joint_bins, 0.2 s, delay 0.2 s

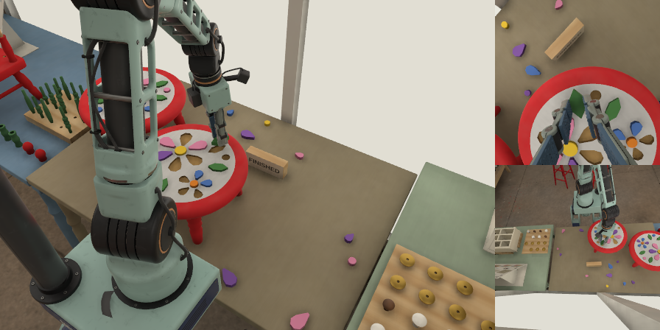R joints -21 14 -1 122 -5 40 53, 420 126 212, 9 -3 -100, -48 -88 -2, 22. Torso joints 323. Base. Camera -190 -356 917, 58 37 -73, 54 -84 -1

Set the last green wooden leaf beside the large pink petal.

129 129 128 128 129 126 126 0 128 128 128 128
